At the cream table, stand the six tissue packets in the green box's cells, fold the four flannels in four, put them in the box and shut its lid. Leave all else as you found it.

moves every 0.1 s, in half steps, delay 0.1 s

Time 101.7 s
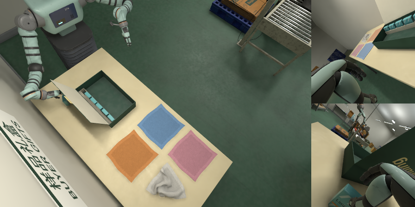C566 R354791382519597515593478527043t513511605i518567605m503567605e302781429 L460765488509599485452517586044t513489604i518433605m503433605e453754583

R500514502
R500514502
R498514502
R498516502
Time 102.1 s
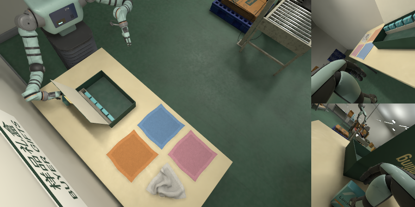C566 R354795382519597515594478527043t513511605i518567605m503567605e303782430 L460765488509599485452517586044t513489604i518433605m503433605e453754583

R500516502t500501500
R500512502
R498508502
hold
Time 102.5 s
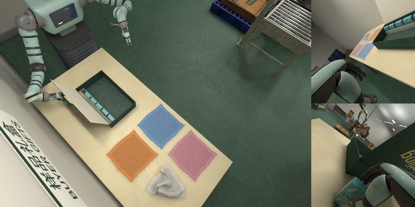C566 R354798382519597515593477527043t513512605i518567605m503567605e304783432 L460765488509599485452517586044t513489604i518433605m503433605e453754583

hold
Rt500503500i500497500m500497500
Rt500505500i500495500m500495500
Rm500495500
Rt500505500i500495500m500495500
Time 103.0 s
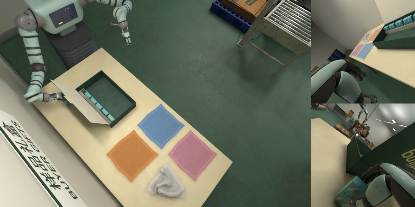C566 R354799382519597515594478527036t513515605i518564605m503564605e304783432 L460765488509599485452517586044t513489604i518433605m503433605e453754583

Rt500504500i500495500m500495500
Rt500504500m500495500
Rt500504500i500496500m500495500
Rt500505500i500496500m500495500
